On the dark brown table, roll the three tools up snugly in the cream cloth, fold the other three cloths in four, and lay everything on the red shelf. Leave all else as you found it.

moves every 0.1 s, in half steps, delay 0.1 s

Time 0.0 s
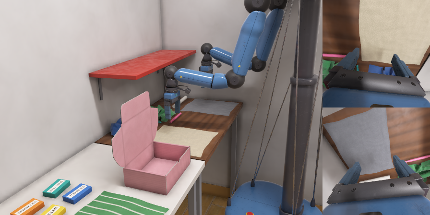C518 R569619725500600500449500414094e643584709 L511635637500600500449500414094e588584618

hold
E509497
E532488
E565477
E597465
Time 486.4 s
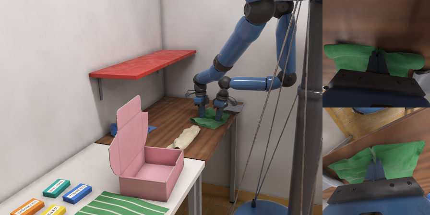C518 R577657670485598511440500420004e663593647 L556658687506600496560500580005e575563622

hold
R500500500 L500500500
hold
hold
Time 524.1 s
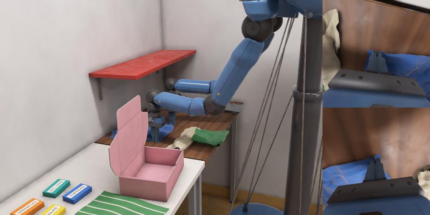C518 R510658666499600500591501458004e589596651 L487658608499600500409499542004e555599566

L500502500
hold
hold
R500500500 L500500500
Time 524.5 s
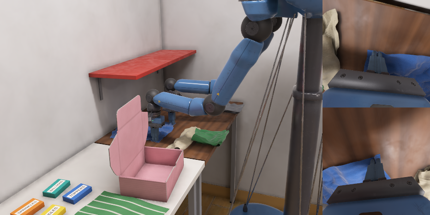C518 R510658666499600500591501458003e589596651 L486658609499600500409499542002e555599566

hold
hold
hold
R500500500500500500510 L500500500500500500510
R500500500500500500507 L500500500500500500506
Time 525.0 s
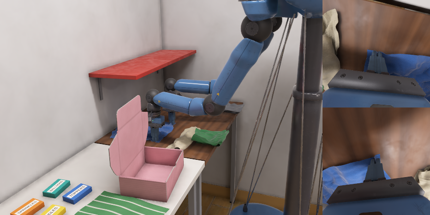C518 R510658666499600500591501458003e589596651 L486658609499600500409499542002e555599566

hold
hold
R500500500500500500497
hold
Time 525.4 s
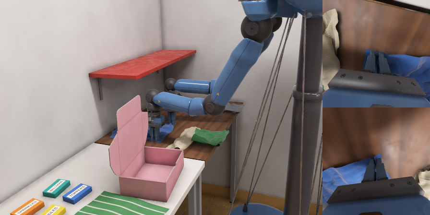C518 R510658666499600500591501458004e589596651 L486658609499600500409499542008e555599566

R500500500500500500506
hold
hold
hold
hold
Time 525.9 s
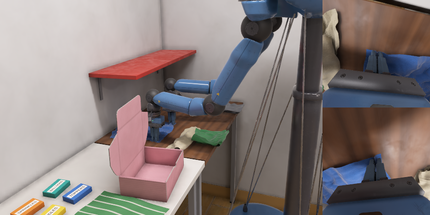C518 R510658666499600500591501458008e589596651 L486658609499600500409499542007e555599566

hold
R500500500500500500495 L500500500500500500495
hold
hold
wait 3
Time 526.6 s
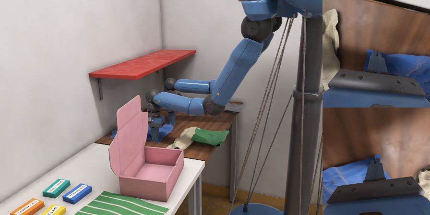C518 R510658666499600500591501458003e589596651 L486658609499600500409499542002e555599566

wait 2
R504502498501500502500 L504502498501500502500
R508502498502500505500 L507502497502500504500
R514492498504500509500 L512492497504500509500
R521482497506500513500 L514482496507500515500
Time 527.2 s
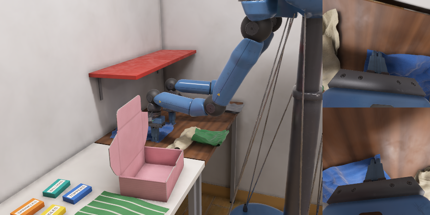C518 R510658666497600501591503458003e591597650 L487658608498600501409498542002e556600565

R525472497507500516500 L518472496507500516500
R528468498507500516500 L522468496507500516500
R530468497507500515500 L525468497507500515500
R530470497507500515500 L526470499507500515500
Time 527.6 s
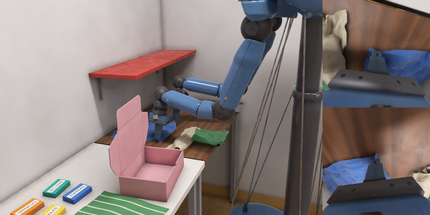C518 R516652665485599507589517458003e605604647 L492652607485599507410484541002e568605559

R529470500506500513500 L524470500506500513500
R529470500506500513500 L526470499506502513500
R530468499505500511500 L526468499505502511500
R530468499505500511500 L526466499505500511500
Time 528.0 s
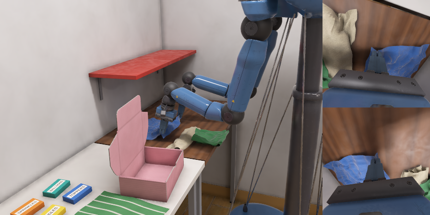C518 R522646665476596511587527459003e613607646 L497646607476597511413474541002e574607556

R529466500506500508500 L524466500504500509500
R526466499505500506500 L524468500503500507500
R522470501503500507500 L522470499503500507500
R518474501502500505500 L517472499503500507500
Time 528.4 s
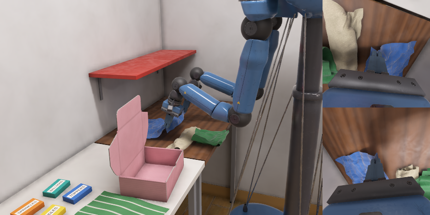C518 R528638665469594514585534461003e621608644 L502638607469594514415466540002e580609552

R513480500502500504500 L513480499
R509488500 L507488501501500502500
R503494501501500502500
hold
